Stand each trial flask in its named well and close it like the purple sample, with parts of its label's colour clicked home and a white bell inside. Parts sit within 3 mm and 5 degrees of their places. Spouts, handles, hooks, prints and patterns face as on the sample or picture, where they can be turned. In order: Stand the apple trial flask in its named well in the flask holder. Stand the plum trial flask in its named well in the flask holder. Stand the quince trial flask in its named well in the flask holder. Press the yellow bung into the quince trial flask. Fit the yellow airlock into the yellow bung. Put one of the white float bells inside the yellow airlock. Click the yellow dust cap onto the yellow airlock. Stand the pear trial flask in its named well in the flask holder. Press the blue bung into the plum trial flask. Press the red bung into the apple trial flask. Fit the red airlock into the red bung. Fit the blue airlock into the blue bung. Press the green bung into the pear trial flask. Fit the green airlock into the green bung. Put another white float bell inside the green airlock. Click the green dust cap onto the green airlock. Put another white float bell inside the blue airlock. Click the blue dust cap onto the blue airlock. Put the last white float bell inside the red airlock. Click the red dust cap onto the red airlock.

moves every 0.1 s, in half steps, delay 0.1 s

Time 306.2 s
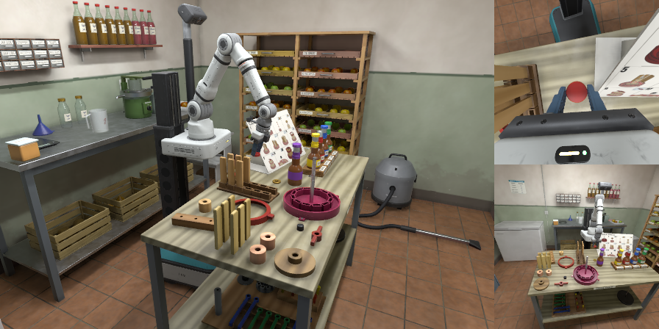C520 R512626634477596515554500584040e478497660

R596434504500506500500
R600438506500506498500
R600440510502506498500
R601444514502504500500
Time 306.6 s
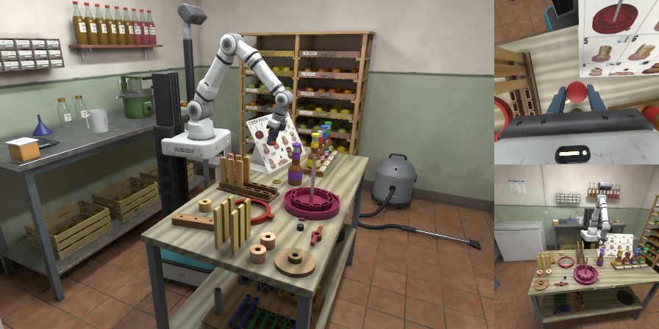C520 R532612635477596515558501582040e482498664

R605450518500504500500
R607460523500506500500
R607464527500506498500
R607472533500506498500
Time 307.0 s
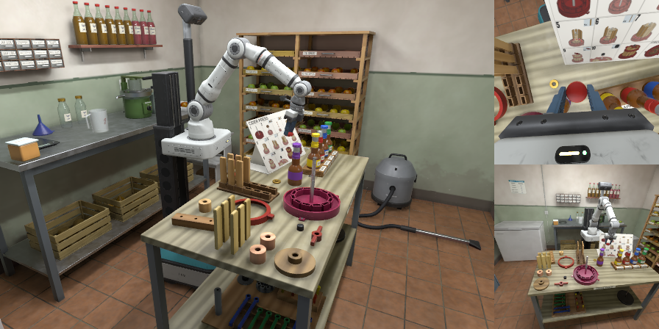C520 R553601639478596516560500580040e491503665

R608478539500506500500
R608486545500506500500
R608490549
R604494552500504498500
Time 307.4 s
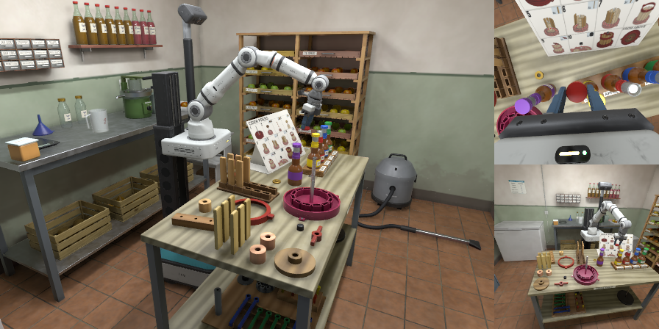C520 R575597646478596517564501577040e504514667

R602498556500506498500
R592504558
R578510555502504500500
R554512544
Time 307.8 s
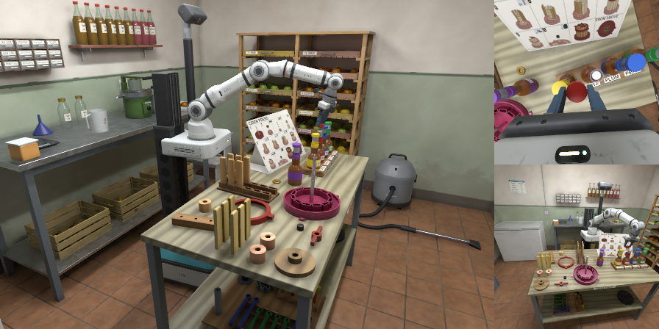C520 R596596657479596518566501575040e518531670

R531512529
R513506517500500498500
R502504510
hold
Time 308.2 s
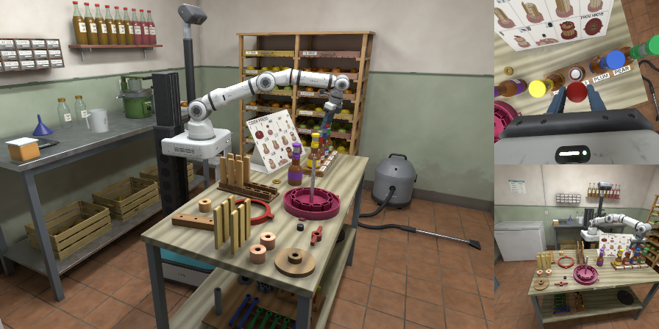C520 R604598664479596519567500574040e525543673

hold
hold
R488506509
R475512519
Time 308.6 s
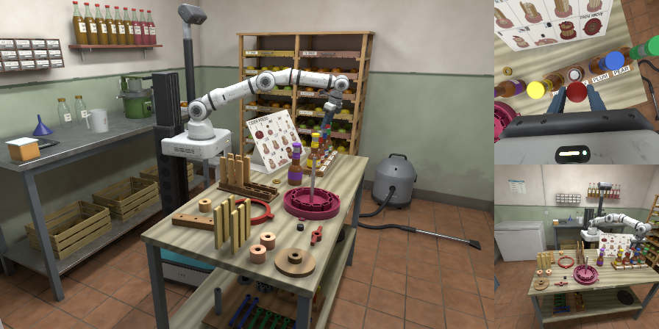C520 R604599665480596519567500574040e524542673

R467518525
R467524523
R479526515
R492524506
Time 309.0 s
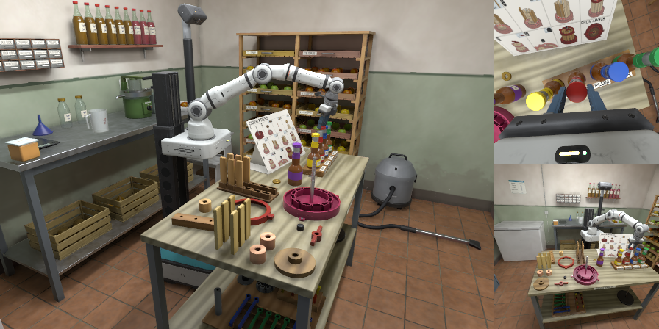C520 R598603669480596519567500574040e520532676

R498520500
R500518498
R500516500
hold
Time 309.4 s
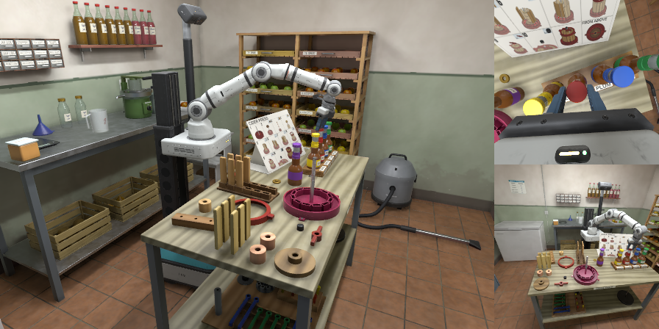C520 R597605670480596518567500574040e519531676

hold
R502498500
R504482498
R516470489
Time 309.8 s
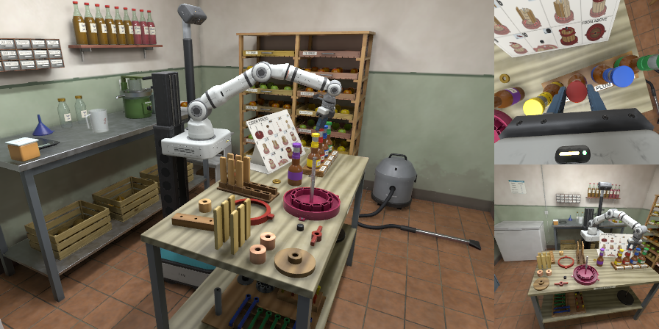C520 R597605670480596519567500574040e519531676

R527466479
R531478475
R525488481
R514492489
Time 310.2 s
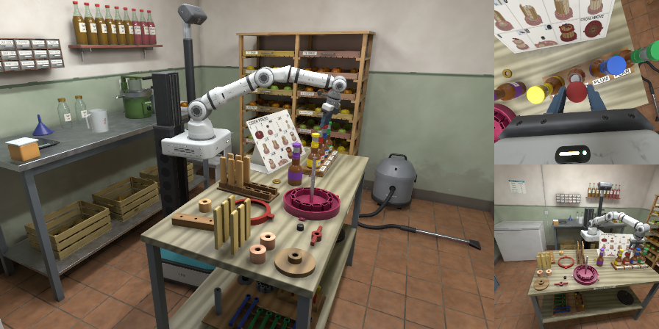C520 R602600666480596519567500574040e522537674

R508494494
hold
hold
R498498500
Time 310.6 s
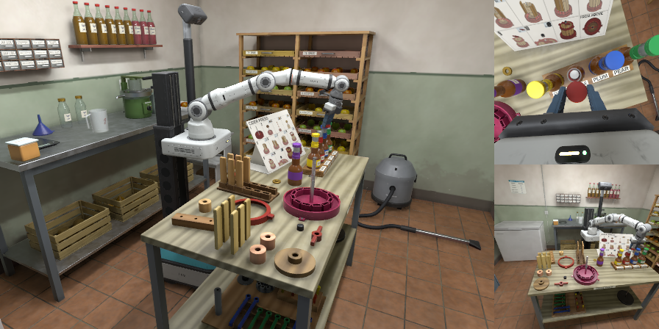C520 R604599665480596519567500574040e525542673

hold
R498500502
R488504509
R475510517
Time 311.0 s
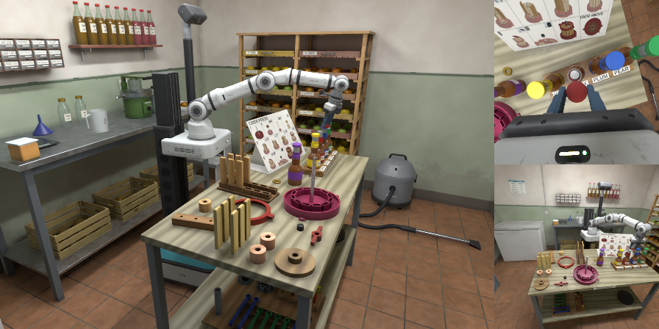C520 R603599665480596519567500574040e524542673

R469518521
R469526521
R481528513
R492524506
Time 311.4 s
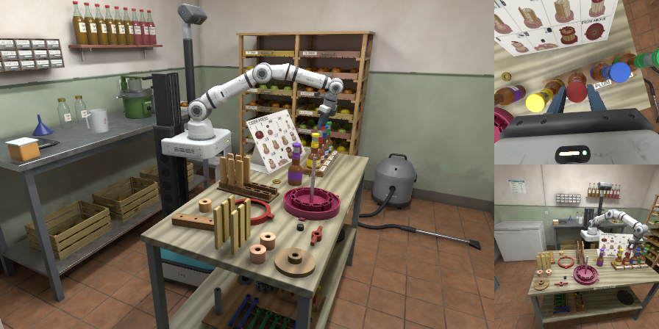C520 R598603669480596519567500574040e520532675

R498520500
R500520500
R500518500
hold
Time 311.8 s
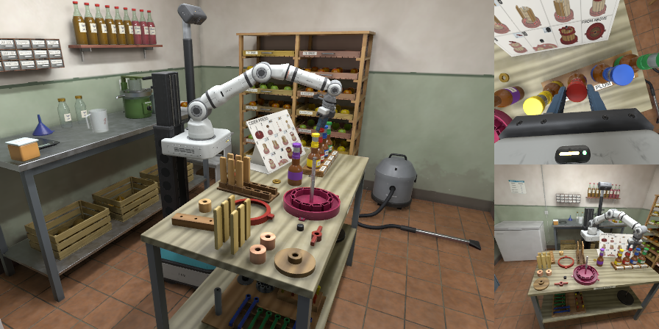C520 R597605669480596519567499574040e519531676

hold
hold
R498500502
R498486500498500500500
R500472500492500492500
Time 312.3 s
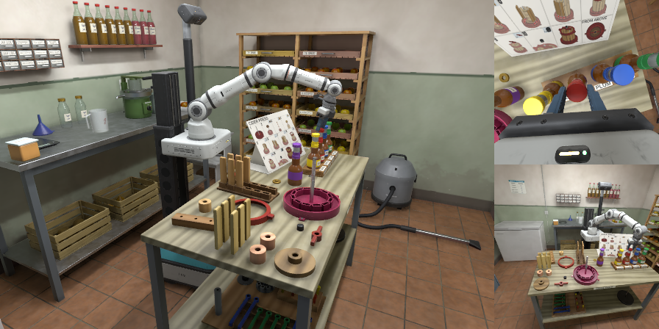C520 R597605669480596519567500574040e519531676

R498466500487500485500
R498468502481500479500
R500474502481500479500
R500478502485500483500
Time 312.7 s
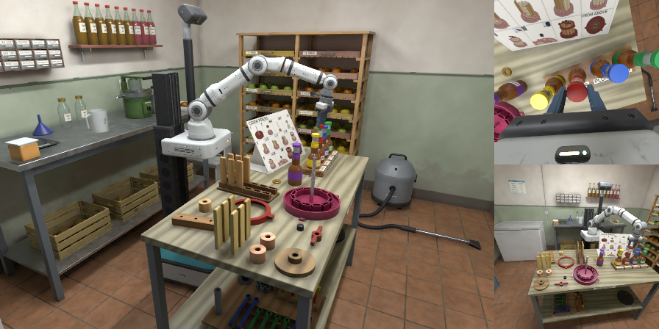C520 R597599669491599509567500574040e514523678

R500484500489500488500
R502492498
R502494500496500496500
hold
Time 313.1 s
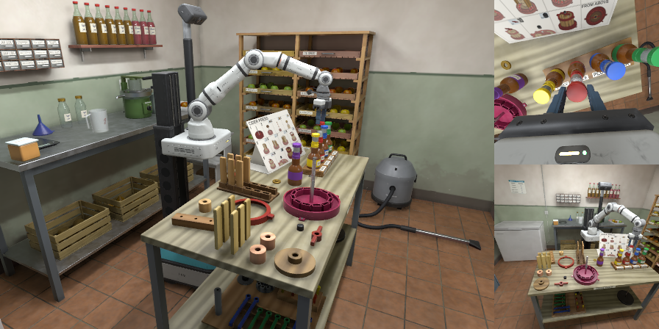C520 R597596669498600502567500574040e509516681

hold
hold
hold
R498514500
R498528500
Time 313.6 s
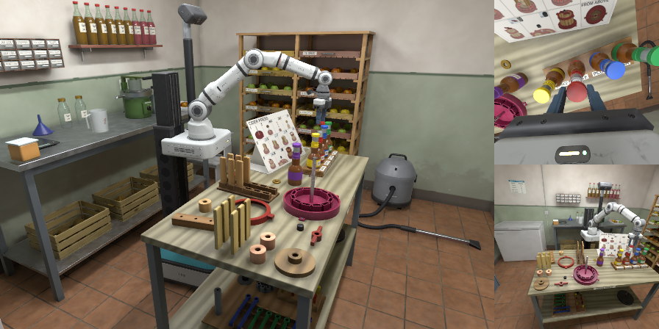C520 R598596669499600501567500574040e509515682

R500538500
R500538500
R500532500
R498524500
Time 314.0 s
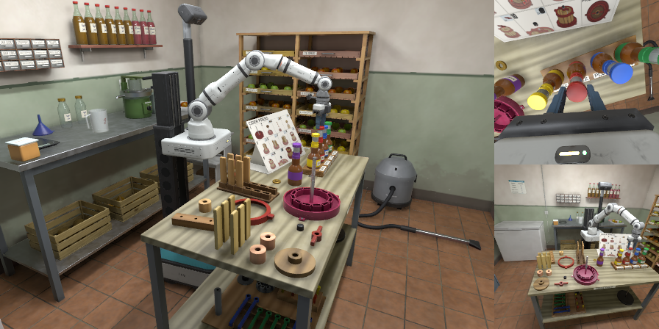C520 R597604669499600501567500574040e510517681

R500516500
R500514500
hold
hold
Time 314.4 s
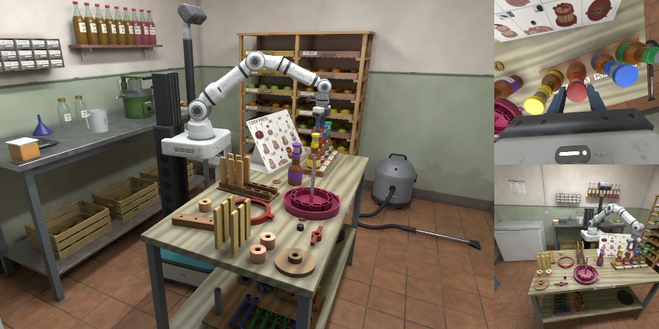C520 R597606669499600501567500574040e511518681

R500516500
R500524500
R498532500
R498538500
R498540500
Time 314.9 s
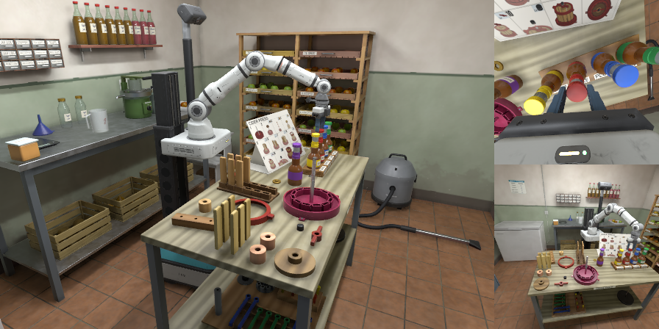C520 R597607669500600501567500574040e511518681

R498538500
R498522500
R498508500
R498504500
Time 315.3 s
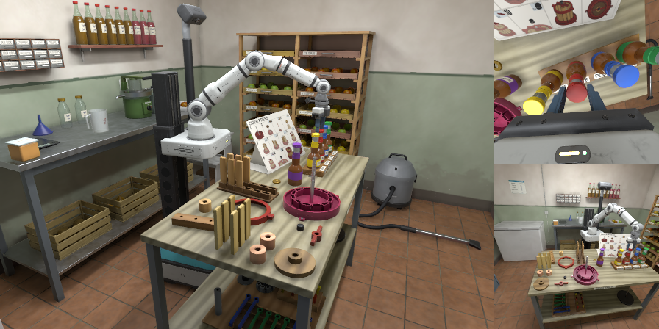C520 R597607669500600501567499574040e511518681

hold
hold
R500498498
R500492498
R500490498
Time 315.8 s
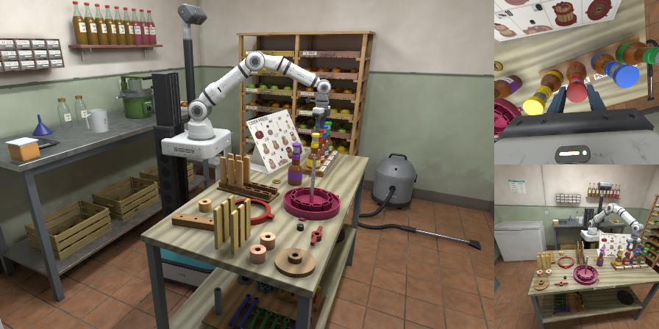C520 R597607669499600501567500574040e511518681

hold
hold
hold
R500502500
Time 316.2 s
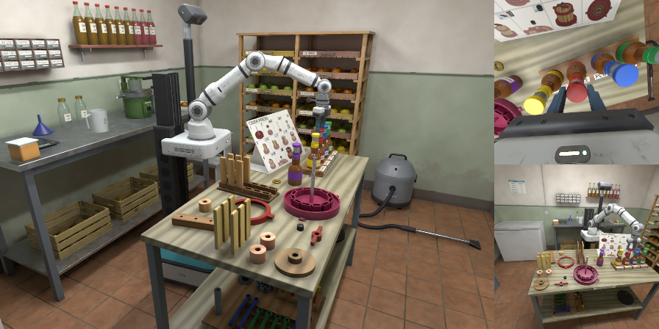C520 R597607669499600501567500574040e511518681

R500510500
hold
R500506498
hold
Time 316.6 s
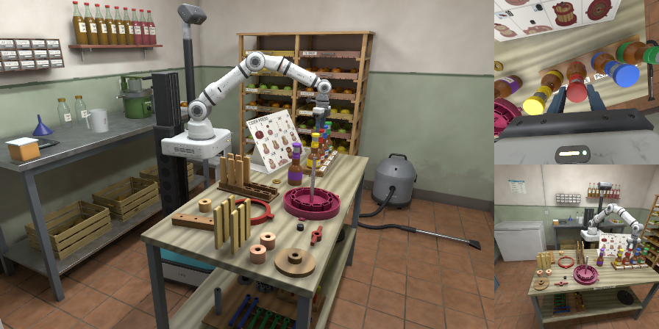C520 R597607669499600501567500574040e511518681

hold
R500506500500500500512
hold
hold
hold
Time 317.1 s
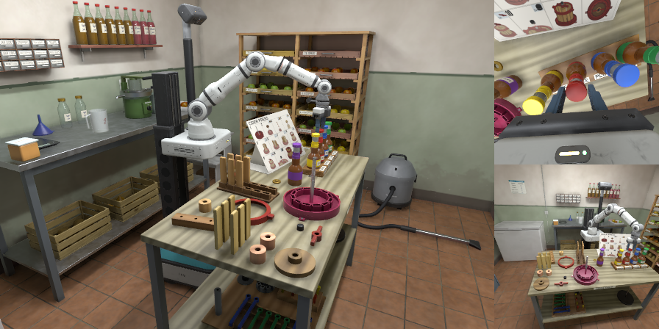C520 R598608669499600502567500574048e511518681

hold
hold
hold
R500484500
R498464500
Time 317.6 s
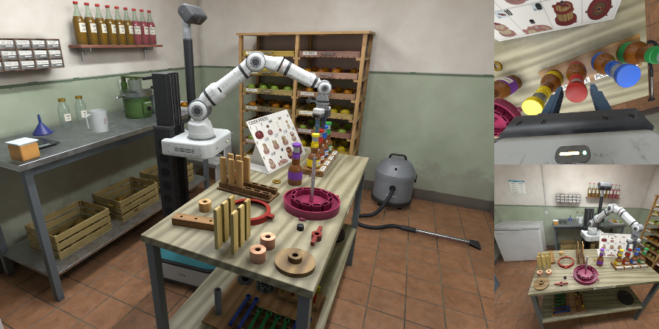C520 R598608669499600501567500574052e511518681

R496444500
R490434502
R476430503
R460430506500500500528
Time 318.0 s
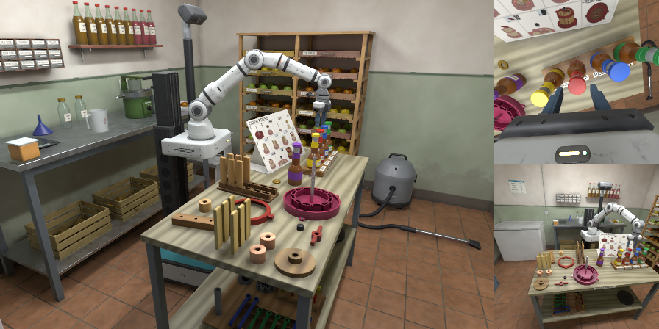C520 R597598669499600501567500574052e509515681

R442434508
R436442509
R444456508
R458470504
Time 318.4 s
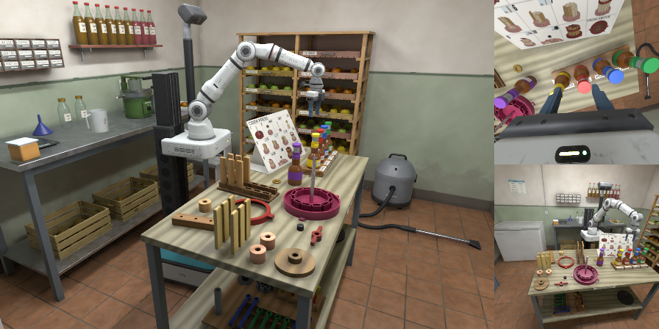C520 R587585671499600501567499574063e498504683

R476484503
R488492501
hold
R498498500
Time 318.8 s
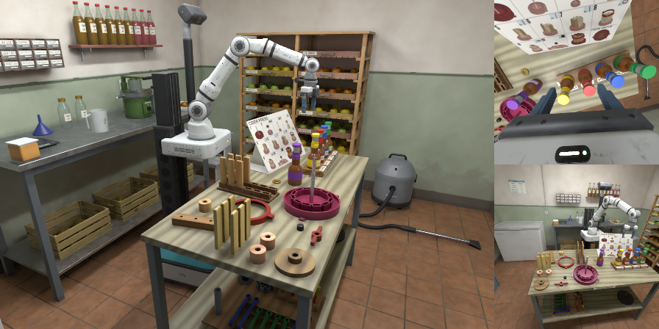C520 R580581671499600501567500574080e492500684

hold
hold
hold
hold
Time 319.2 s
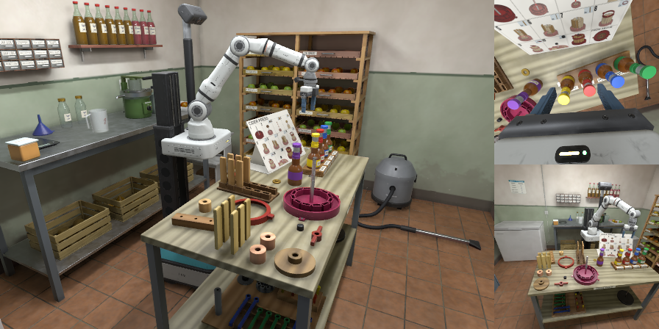C520 R580580671499600501567500574080e491499684

hold
hold
hold
